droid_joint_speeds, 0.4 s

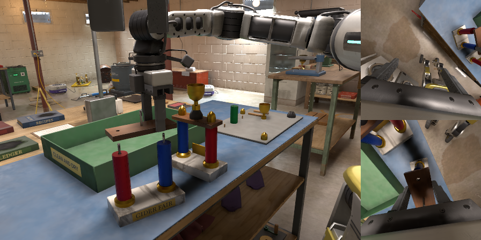R joints 100 15 -98 78 -79 87 20, 492 -36 1061, 0 -1 -100, -67 74 0, 55. L joints 138 54 -108 95 -61 109 -139, 396 289 1262, 0 0 -100, 0 -100 0, 110. Torso joints 476. Base. Camera 316 516 1245, 19 -93 -30, -98 -19 -3

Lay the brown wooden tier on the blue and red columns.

[-0.02, 0.00, -0.01, 0.00, -0.02, -0.02, 0.00, 0.59, 0.00, 0.00, 0.00, 0.00, 0.00, 0.00, 0.00, 0.00, 0.000, 0.000, 0.000, 0.000]
